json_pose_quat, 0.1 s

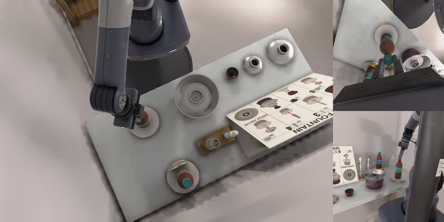R 432 -120 1075, 10 19 -98, -89 46 0, 26. Camera 567 -68 1871, -15 5 -99, 30 95 0
{"arm": {"position": [0.432, -0.120, 1.075], "rotation": [0.091, -0.517, 0.849, 0.054], "gripper": 0.026}}

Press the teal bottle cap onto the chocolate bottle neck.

{"arm": {"position": [0.432, -0.120, 1.070], "gripper": 0.000}}
